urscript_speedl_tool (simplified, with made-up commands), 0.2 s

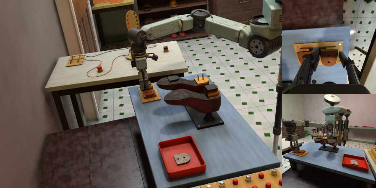R -82 711 1399, 0 100 0, -10 0 100, 60. Base. Camera 757, -7 48 87, 99 13 0

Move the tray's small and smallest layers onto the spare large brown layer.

speedl(in_tool([0.000, -0.002, 0.014, 0.00, 0.00, 0.00]), a=5)
rq_move(213)
set_base([0.000, 0.000, 0.00])
